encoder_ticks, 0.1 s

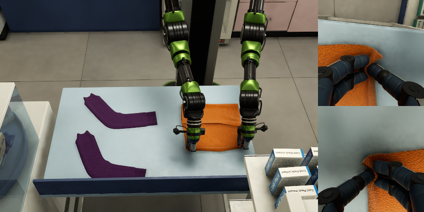R joints -11 40 41 -9 -41 -165, 742 -101 145, 0 1 -100, -100 -2 0, 0, tips 0 -3 145, 12 11 146, -12 11 146. L joints -10 36 48 -11 -45 -164, 731 125 146, 0 0 -100, 100 3 0, 0, tips 0 3 145, 12 -11 146, -12 -11 146. Torso joints 657. Base. Camera 1612 -251 1433, -65 0 -76, 0 100 0
1920,2500,2515,1942,1578,170,0,0,-3,145,12,11,146,-12,11,146,1938,2454,2597,1928,1540,185,0,0,3,145,12,-11,146,-12,-11,146,657,0,0,2048

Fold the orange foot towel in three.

1914,2415,2711,1944,1503,157,0,0,24,127,12,-9,136,-12,-10,136,1932,2383,2761,1925,1482,179,0,0,-24,128,12,10,136,-12,9,137,657,0,0,2048
